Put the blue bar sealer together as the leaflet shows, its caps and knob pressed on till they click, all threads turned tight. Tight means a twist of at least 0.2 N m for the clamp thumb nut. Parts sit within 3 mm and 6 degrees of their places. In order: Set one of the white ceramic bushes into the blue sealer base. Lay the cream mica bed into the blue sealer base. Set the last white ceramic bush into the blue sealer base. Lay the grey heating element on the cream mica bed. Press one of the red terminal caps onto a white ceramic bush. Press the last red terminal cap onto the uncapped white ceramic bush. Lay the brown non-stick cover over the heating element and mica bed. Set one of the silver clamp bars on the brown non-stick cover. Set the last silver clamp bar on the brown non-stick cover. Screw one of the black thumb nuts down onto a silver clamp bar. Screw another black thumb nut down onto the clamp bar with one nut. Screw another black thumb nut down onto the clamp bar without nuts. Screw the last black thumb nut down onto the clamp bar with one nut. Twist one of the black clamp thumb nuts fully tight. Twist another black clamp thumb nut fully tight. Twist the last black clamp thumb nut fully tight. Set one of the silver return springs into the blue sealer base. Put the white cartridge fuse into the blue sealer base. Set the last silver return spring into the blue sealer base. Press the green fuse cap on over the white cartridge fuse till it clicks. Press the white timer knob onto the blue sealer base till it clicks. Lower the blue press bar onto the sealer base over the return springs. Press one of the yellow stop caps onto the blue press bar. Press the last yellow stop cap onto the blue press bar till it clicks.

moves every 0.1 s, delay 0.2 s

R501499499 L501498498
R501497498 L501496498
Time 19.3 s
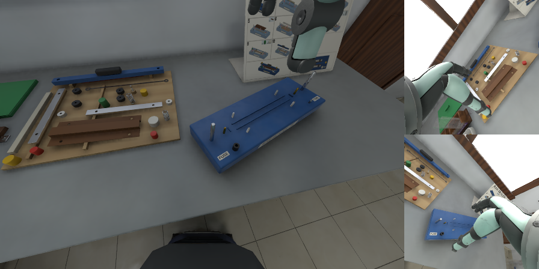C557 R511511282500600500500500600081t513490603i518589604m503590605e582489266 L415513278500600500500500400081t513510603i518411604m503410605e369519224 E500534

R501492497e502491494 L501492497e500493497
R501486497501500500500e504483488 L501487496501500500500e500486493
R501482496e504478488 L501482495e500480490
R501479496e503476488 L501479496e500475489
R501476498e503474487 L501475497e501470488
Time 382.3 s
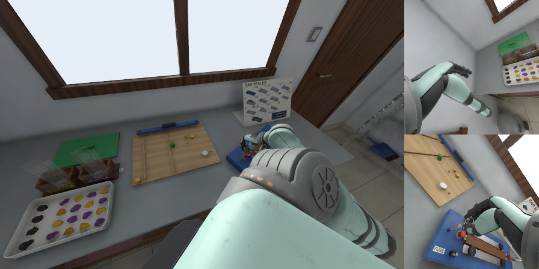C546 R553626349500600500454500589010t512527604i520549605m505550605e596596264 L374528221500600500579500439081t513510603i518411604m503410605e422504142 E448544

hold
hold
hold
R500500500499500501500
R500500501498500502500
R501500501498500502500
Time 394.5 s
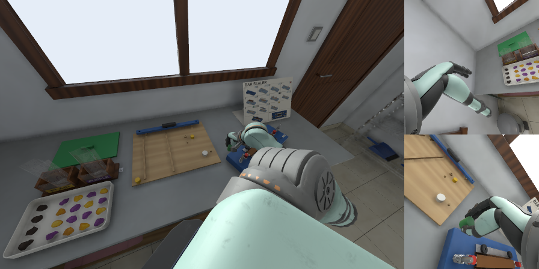C546 R539629354500600500467500594017t513523604i520552606m505553605e593601280 L374528221500600500579500439081t513510603i518411604m503410605e422504142 E448544

R549494484500506499500e502486458
R547501485500505499500e487504459
R534515489500504500500e480515469
R519527494e481517481
R508525498
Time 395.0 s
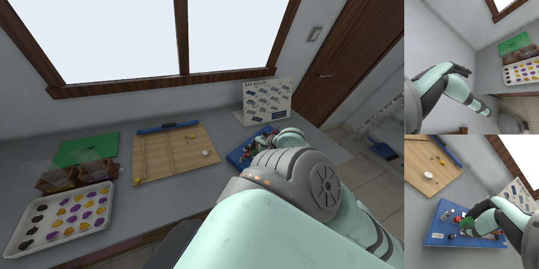C546 R565627346499600500477500597017t513523604i520552606m505553605e595594257 L374528221500600500579500439081t513510603i518411604m503410605e422504142 E448544

R502515500
R500507501
hold
R499499500
R499499500
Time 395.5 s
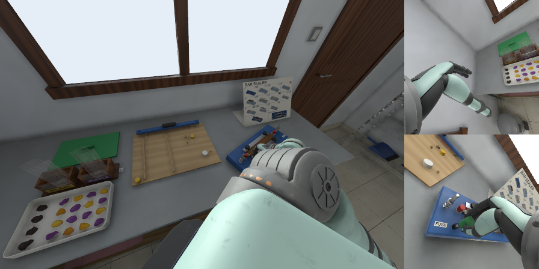C546 R569636344499600500478500598017t513523604i520552606m505553605e589599251 L374528221500600500579500439081t513510603i518411604m503410605e422504142 E448544

hold
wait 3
R499499501
hold
hold
hold
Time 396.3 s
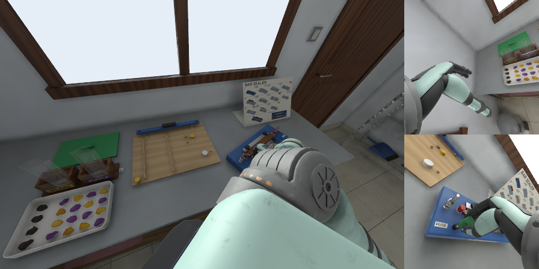C546 R568636345499600500478500598017t513523604i520552606m505553605e589599251 L374528221500600500579500439081t513510603i518411604m503410605e422504142 E448544

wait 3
R499500501500501500500
R499502501500501501500
R499506500
R499509500500500501500
R500510500
R500510500
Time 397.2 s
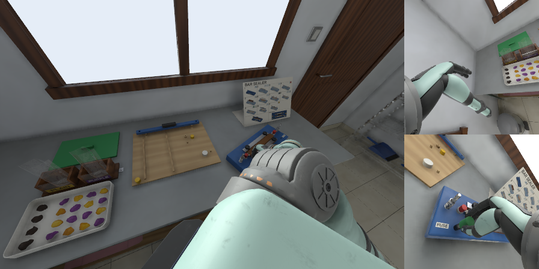C546 R568638345498600500479500598017t513523604i520552606m505553605e588600251 L374528221500600500579500439081t513510603i518411604m503410605e422504142 E448544

R499509501
R500507501
R500503500
hold
hold
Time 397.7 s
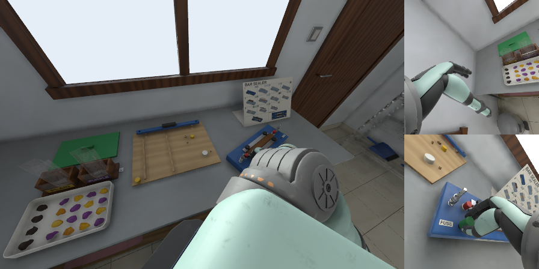C546 R568644345498600500479500598017t513523604i520552606m505553605e586603251 L374528221500600500579500439081t513510603i518411604m503410605e422504142 E448544

hold
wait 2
Rt503518494i499490496m500493497
Rt505532486i497483493m499486494
R501499500t507541476i496477489m499480490
R501500500
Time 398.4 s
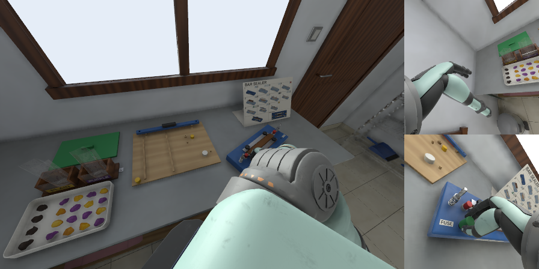C546 R568644345498600500479500598015t513524604i520551606m505553605e586603251 L374528221500600500579500439081t513510603i518411604m503410605e422504142 E448544

R500502500i496477489
R500504500t505539477
R500507501m501481489
R500509501
R501511501
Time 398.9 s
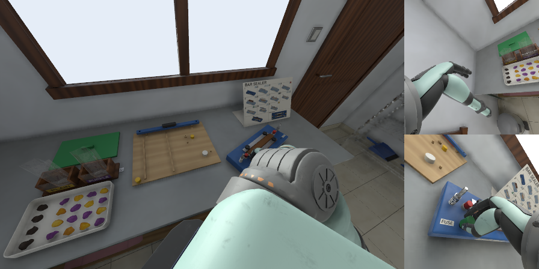C546 R568644345498600500479499598012t515527603i522550605m503552605e586603251 L374528221500600500579500439081t513510603i518411604m503410605e422504142 E448544

R501513501
R501513502
R501513502
hold
hold
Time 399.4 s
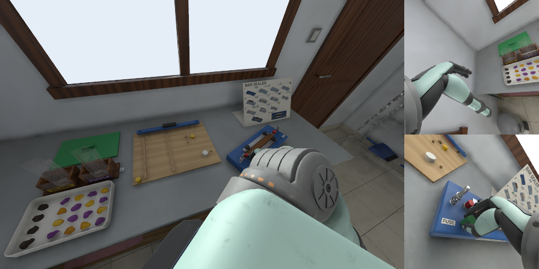C546 R569645346498600501479498598011t515528603i522550605m502553604e586604252 L374528222500600500579500439081t513510603i518411604m503410605e423504143 E448544

R501509502
R501505502e495504498
R501502502e496503498
R501499502e500500499
R501498502500500500500e501499500
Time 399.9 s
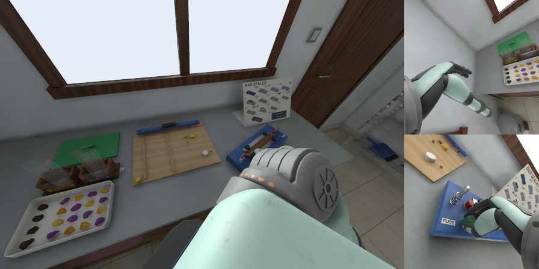C546 R568645345498600500479499598011t515528603i523550605m502553605e585604251 L375528222500600500579500439081t513510603i518411604m503410605e422504143 E448544

R501498502
hold
hold
hold
hold
hold
R501498502
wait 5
R500497501
hold
hold
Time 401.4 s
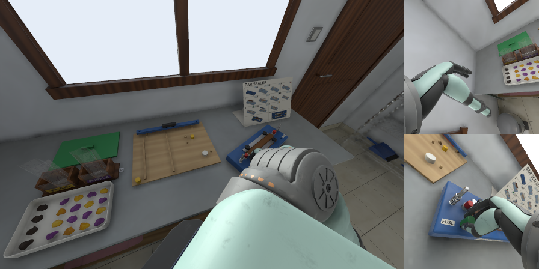C546 R568644344498600500479499598011t515528603i523550605m502553605e585604250 L374528221500600500579500439081t513510603i518411604m503410605e422504142 E448544

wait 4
R500498501t501521492i496489496m501489495
R500499501t500501500i500499500m500499500
Rt500499500i500501500m500501500
Rt500499499i500501499m500502500
R500499501t500500499i500502499m500503500
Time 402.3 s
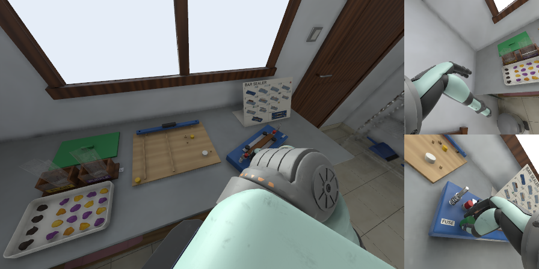C546 R568644344498600500479499598014t515525604i523551606m502553605e584604250 L374528221500600500579500439081t513510603i518411604m503410605e422504142 E448544

Rt500499499i500503500m500503500
R500498501t499493500i500511500m501509500
R500497501t499486500i499515500m502514500
R500492500t498487501m502511500
R499485500t499493501i498507500m502505500
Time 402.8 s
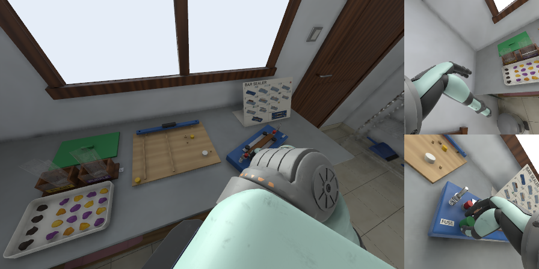C546 R568644345498600500479499598025t514521603i523557605m502559605e585604250 L374528221500600500579500439081t513510603i518411604m503410605e422504142 E448544

R494473502500499500500i498502500
R487466505500497500500
R473473510500493500500t500501500m501500500
R459485516500490500500e507505534
R452496518500489500500e499514540
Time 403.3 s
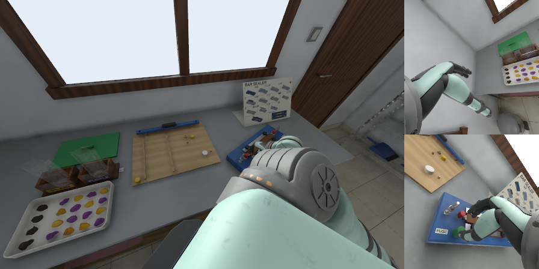C546 R564632346498600500475499597044t513511604i520567605m505567605e590599253 L374528221500600500579500439081t513510603i518411604m503410605e422504142 E448544

R451503519500488500500e494517542
R451507519500487500500e490517543
R451507518500488500500e486515543
R451506517500488499500e482515542
R451506517500487500500e479514542
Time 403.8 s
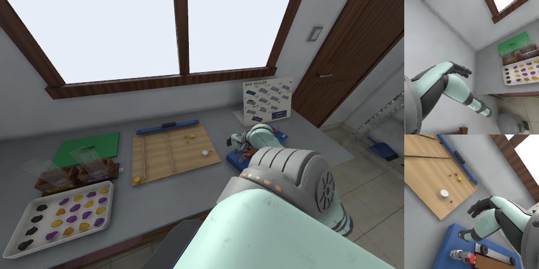C546 R537632356499600500454500589043t513511604i520567605m506567605e590605274 L374528221500600500579500439081t513510603i518411604m503410605e422504142 E448544

R451508518500488500500e476513540
R454510517500489500500e474512535
R465518512501491500500
R479525507501494500500
R491521503
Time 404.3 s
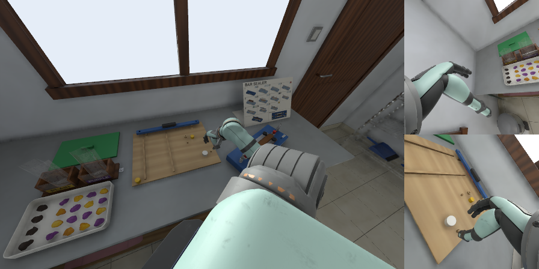C546 R511638365501600500436501577043t513512604i520567605m506567605e577613297 L374528221500600500579500439081t513510603i518411604m503410605e422504142 E448544

R498512500
R500505499500500501500
R501502499
hold
hold
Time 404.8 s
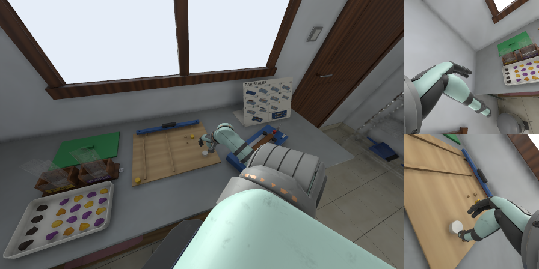C546 R507647366500600500433500574043t513512604i520567605m506567605e572616298 L374528221500600500579500439081t513510603i518411604m503410605e422504142 E448544

hold
hold
hold
R501498499
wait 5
R501504499
R501511498
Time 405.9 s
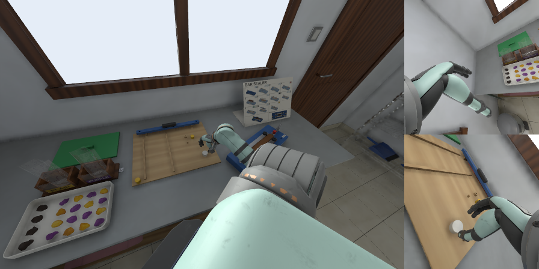C546 R507647366500600500433500574043t513512604i520567605m506567605e572616297 L374528221500600500579500439081t513510603i518411604m503410605e422504142 E448544

R501517498
R500520498
R500516499
R500509500
R500504500
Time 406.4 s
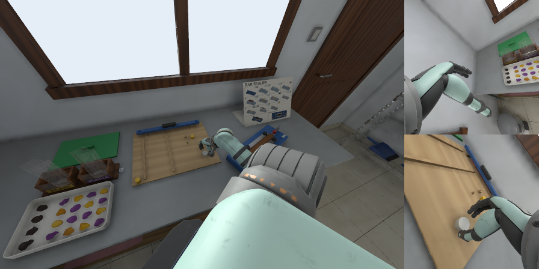C546 R507655365500600500433500574043t513512604i520567605m506567605e571618295 L374528221500600500579500439081t513510603i518411604m503410605e422504142 E448544

hold
hold
R501498499
Rt500503500i500497500m500497500
Rt500505500i500495500m500495500
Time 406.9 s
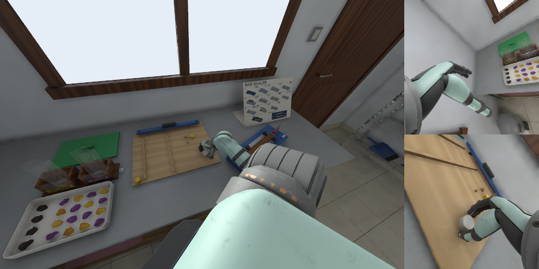C546 R507658366500600500433500574043t513512604i520567605m506567605e571618294 L374528221500600500579500439081t513510603i518411604m503410605e422504142 E448544

hold
Rt500505500i500495500m500495500
Rt500504500i500495500m500495500
Rt500504500i500495500m500495500
Rt500504500i500495500m500495500
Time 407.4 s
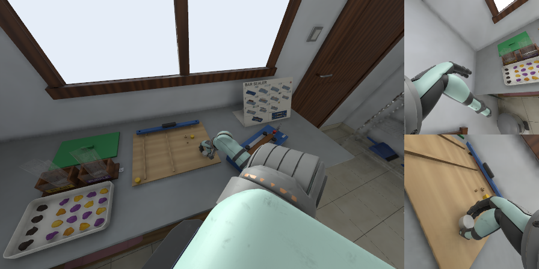C546 R507658365500600500433500574032t513517604i520561605m505561605e571618294 L374528221500600500579500439081t513510603i518411604m503410605e422504142 E448544

Rt500499500i500495500m500501500
Rt500503500i499499500m500499500
Rt500508498i499499499m500497499
R500498500t500508498m500497499
R500493500t500506499i500498499m500497499
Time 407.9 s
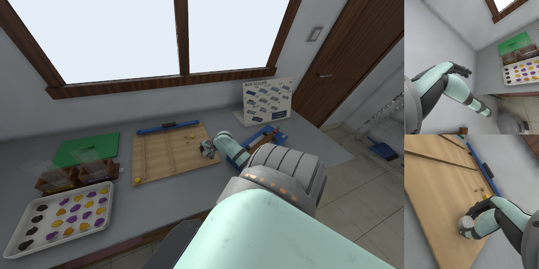C546 R507658365500600500433500574029t513517605i520558606m506559605e571618294 L374528221500600500579500439081t513510603i518411604m503410605e422504142 E448544

R501485500
R504474500500501500500i500497500e505496504
R510465502500503500500e509493506
R523465505500506501500t501506499m500496499e516488503
R536472508500509500500t501507499i499496499e520486498
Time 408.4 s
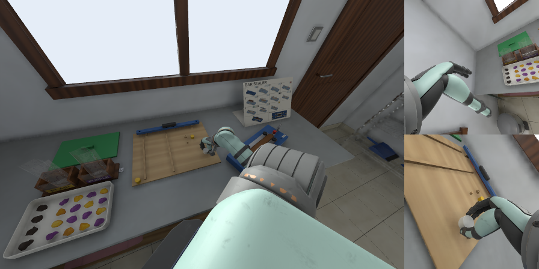C546 R509649366500600500434500575027t513519604i520558605m506559605e572617295 L374528221500600500579500439081t513510603i518411604m503410605e422504142 E448544

R545483510500511500500e520487491
R550493511500512500500e518490486
R551497511500513500500
R551498510500513499500
R550498510500513499500
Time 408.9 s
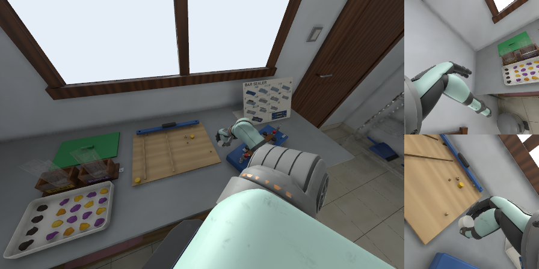C546 R531639371499600500449500586027t513518604i520557605m506558605e582611293 L374528221500600500579500439081t513510603i518411604m503410605e422504142 E448544

R550497511500513500500
R550497511500513500500e507495493
R550498511501513499500
R549498511501513499500
R549497511500513499500
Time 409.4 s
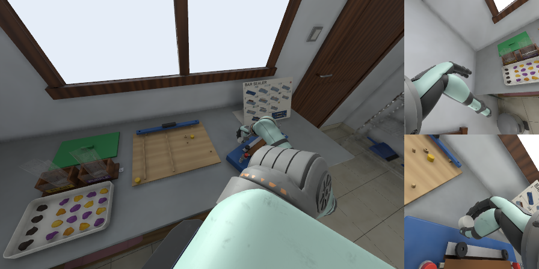C546 R559638377499600500472500596027t513518604i520557605m506558605e588606287 L374528221500600500579500439081t513510603i518411604m503410605e422504142 E448544

R550497511500513499500
R550498511500513499500
R549498511500513499500
R550497511500513499500e502495509
R550497511501513499500
